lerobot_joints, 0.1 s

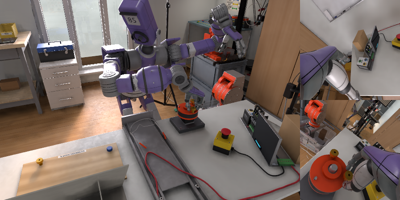R joints 127 23 -83 94 103 -62 -17, 494 79 135, 0 -1 -100, 5 100 -1, 30, tips 15 24 125, 24 69 125, 6 69 125, -10 40 66. L joints 153 82 -63 119 89 -115 51, 379 372 336, 0 0 -100, -94 -34 0, 96, tips 15 12 123, 21 -106 124, 4 -106 125, -13 -107 122. Torso joints 296. Base. Camera 1212 -469 688, -79 35 -50, 41 91 -1
{"right_j1.pos": 127.2, "right_j2.pos": 22.8, "right_j3.pos": -83.4, "right_j4.pos": 94.2, "right_j5.pos": 103.0, "right_j6.pos": -62.1, "right_j7.pos": -17.4, "right_grip.pos": 31, "right_thumb_x.pos": 15.3, "right_thumb_y.pos": 24.4, "right_thumb_z.pos": 124.6, "right_index_x.pos": 24.3, "right_index_y.pos": 69.0, "right_index_z.pos": 125.2, "right_middle_x.pos": 6.0, "right_middle_y.pos": 68.8, "right_middle_z.pos": 125.4, "right_ring_x.pos": -9.8, "right_ring_y.pos": 40.2, "right_ring_z.pos": 66.1, "left_j1.pos": 153.3, "left_j2.pos": 82.0, "left_j3.pos": -63.0, "left_j4.pos": 119.2, "left_j5.pos": 89.4, "left_j6.pos": -115.2, "left_j7.pos": 50.9, "left_grip.pos": 100, "left_thumb_x.pos": 15.1, "left_thumb_y.pos": 12.0, "left_thumb_z.pos": 123.1, "left_index_x.pos": 21.1, "left_index_y.pos": -105.7, "left_index_z.pos": 124.2, "left_middle_x.pos": 4.0, "left_middle_y.pos": -106.2, "left_middle_z.pos": 125.3, "left_ring_x.pos": -12.5, "left_ring_y.pos": -106.9, "left_ring_z.pos": 121.6, "t1.pos": 295.9, "forward.pos": 0.0, "left.pos": 0.0, "turn_left.pos": 0.0}

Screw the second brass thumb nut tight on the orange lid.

{"right_j1.pos": 121.8, "right_j2.pos": 14.8, "right_j3.pos": -75.2, "right_j4.pos": 78.8, "right_j5.pos": 112.6, "right_j6.pos": -79.8, "right_j7.pos": -50.8, "right_grip.pos": 29, "right_thumb_x.pos": 15.2, "right_thumb_y.pos": 27.4, "right_thumb_z.pos": 124.7, "right_index_x.pos": 23.7, "right_index_y.pos": 66.5, "right_index_z.pos": 125.2, "right_middle_x.pos": 6.0, "right_middle_y.pos": 66.3, "right_middle_z.pos": 125.4, "right_ring_x.pos": -9.7, "right_ring_y.pos": 40.2, "right_ring_z.pos": 65.5, "left_j1.pos": 153.3, "left_j2.pos": 82.0, "left_j3.pos": -62.9, "left_j4.pos": 119.2, "left_j5.pos": 89.4, "left_j6.pos": -115.3, "left_j7.pos": 50.8, "left_grip.pos": 100, "left_thumb_x.pos": 15.1, "left_thumb_y.pos": 12.0, "left_thumb_z.pos": 123.1, "left_index_x.pos": 21.1, "left_index_y.pos": -105.7, "left_index_z.pos": 124.2, "left_middle_x.pos": 4.0, "left_middle_y.pos": -106.2, "left_middle_z.pos": 125.3, "left_ring_x.pos": -12.5, "left_ring_y.pos": -106.9, "left_ring_z.pos": 121.6, "t1.pos": 295.3, "forward.pos": -0.1, "left.pos": 0.2, "turn_left.pos": 0.0}
